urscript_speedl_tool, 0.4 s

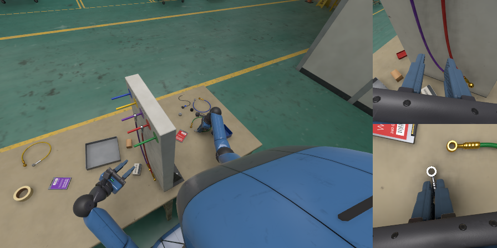R 180 994 754, -34 94 4, 10 0 100, 9. L -208 752 339, 45 30 84, 78 32 -54, 34. Base. Camera 1022, 6 78 63, 100 -8 0

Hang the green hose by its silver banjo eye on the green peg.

speedl(in_tool([0.029, 0.049, -0.133, 0.00, -0.52, -0.35]), a=5) # right
rq_move(254) # right
speedl(in_tool([0.000, 0.000, 0.000, 0.00, 0.00, 0.00]), a=5) # left
rq_move(163) # left
set_base([0.000, 0.000, 0.000])
